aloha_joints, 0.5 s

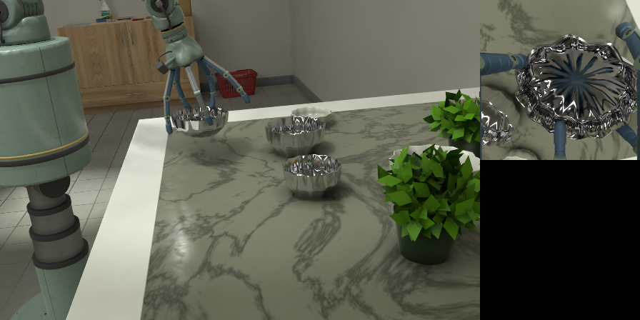R joints 59 14 21 27 -46 7 -94, 252 -435 127, 26 -13 -96, 68 73 9, 99, tips 0 -68 192, 102 -33 189, 45 62 191, -13 18 187, -102 -33 189. Torso joints 230. Camera -586 -1264 446, 70 61 -36, 64 -77 -7
[1.029, 0.240, 0.359, 0.473, -0.800, 0.117, -1.645, 0.55, 0.000, -0.068, 0.192, 0.102, -0.033, 0.189, 0.045, 0.062, 0.191, -0.013, 0.018, 0.187, -0.102, -0.033, 0.189, 0.230]

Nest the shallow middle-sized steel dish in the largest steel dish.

[0.620, 0.298, 0.444, 0.284, -0.475, 0.242, -1.683, 0.47, 0.001, -0.044, 0.190, 0.103, -0.033, 0.190, 0.019, 0.040, 0.190, -0.014, 0.019, 0.187, -0.102, -0.033, 0.189, 0.230]
